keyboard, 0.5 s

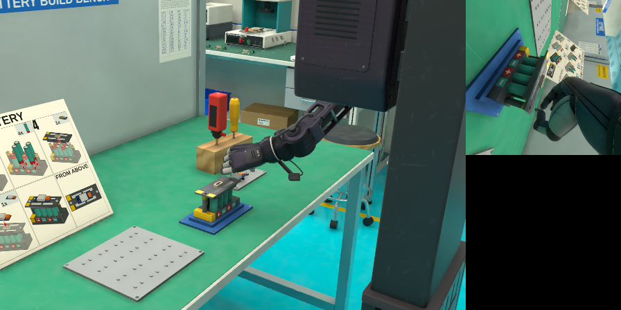R 6 507 1230, -47 57 67, -83 -4 -56, 0, tips 15 30 91, 15 46 92, 6 37 57, -8 35 51, -18 34 45. Base. Camera 605, 1 35 94, 100 -3 0

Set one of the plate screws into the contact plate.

> f9 k1 l3
